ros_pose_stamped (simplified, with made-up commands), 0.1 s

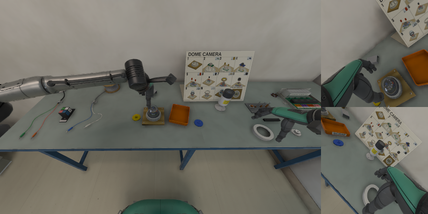R 451 -455 778, 1 0 -100, 97 25 1, 96, tips 15 -12 123, 21 103 125, 4 102 125, -13 103 122, -28 103 103. L 573 51 823, 0 0 -100, -100 1 0, 68, tips 15 -5 125, 24 -88 126, 6 -88 125, -10 -41 63, -21 -40 57. Base. Head 0 32. Camera 203 0 1176, 68 0 -74, 0 -100 0
right_pose: {position: {x: 0.4507, y: -0.4546, z: 0.7781}, orientation: {x: 0.614, y: 0.789, z: 0.004, w: 0.001}}
right_gripper: {position: 0.0960}
right_thumb: {thumb_x: 0.0149, thumb_y: -0.0117, thumb_z: 0.1230}
right_index: {index_x: 0.0208, index_y: 0.1030, index_z: 0.1251}
right_middle: {middle_x: 0.0041, middle_y: 0.1022, middle_z: 0.1251}
right_ring: {ring_x: -0.0127, ring_y: 0.1026, ring_z: 0.1217}
right_little: {little_x: -0.0280, little_y: 0.1027, little_z: 0.1032}
left_pose: {position: {x: 0.5731, y: 0.0507, z: 0.8227}, orientation: {x: 0.703, y: -0.712, z: 0.002, w: 0.001}}
left_gripper: {position: 0.0676}
left_thumb: {thumb_x: 0.0151, thumb_y: -0.0052, thumb_z: 0.1245}
left_index: {index_x: 0.0243, index_y: -0.0879, index_z: 0.1258}
left_middle: {middle_x: 0.0062, middle_y: -0.0877, middle_z: 0.1255}
left_ring: {ring_x: -0.0098, ring_y: -0.0409, ring_z: 0.0630}
left_little: {little_x: -0.0214, little_y: -0.0395, little_z: 0.0573}
base: {forward: 0.0000, left: 0.0000, turn_left: 0.000}
head: {pan: -0.001, tilt: 0.563}

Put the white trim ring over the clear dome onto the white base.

right_pose: {position: {x: 0.4595, y: -0.4846, z: 0.7668}, orientation: {x: 0.613, y: 0.790, z: 0.002, w: 0.002}}
right_gripper: {position: 0.0952}
right_thumb: {thumb_x: 0.0149, thumb_y: -0.0089, thumb_z: 0.1245}
right_index: {index_x: 0.0208, index_y: 0.1019, index_z: 0.1252}
right_middle: {middle_x: 0.0041, middle_y: 0.1015, middle_z: 0.1252}
right_ring: {ring_x: -0.0127, ring_y: 0.1025, ring_z: 0.1216}
right_little: {little_x: -0.0278, little_y: 0.1014, little_z: 0.1042}
left_pose: {position: {x: 0.5984, y: 0.0908, z: 0.8271}, orientation: {x: 0.703, y: -0.711, z: 0.001, w: 0.002}}
left_gripper: {position: 0.0675}
left_thumb: {thumb_x: 0.0151, thumb_y: -0.0049, thumb_z: 0.1245}
left_index: {index_x: 0.0242, index_y: -0.0881, index_z: 0.1258}
left_middle: {middle_x: 0.0062, middle_y: -0.0883, middle_z: 0.1254}
left_ring: {ring_x: -0.0098, ring_y: -0.0406, ring_z: 0.0654}
left_little: {little_x: -0.0209, little_y: -0.0392, little_z: 0.0589}
